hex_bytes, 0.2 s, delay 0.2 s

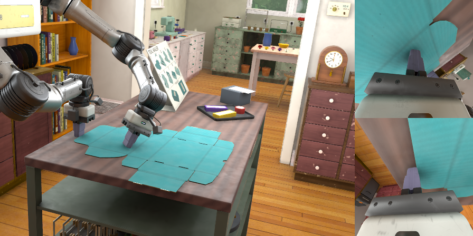R -308 498 1293, 0 100 0, 95 0 -33, 0. L -127 495 1223, -41 88 -22, -79 -47 -40, 0. Base. Camera 1371, 3 31 95, 100 -8 0

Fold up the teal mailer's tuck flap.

80A8047C6800800800FFF800800800800800800FFF800800800
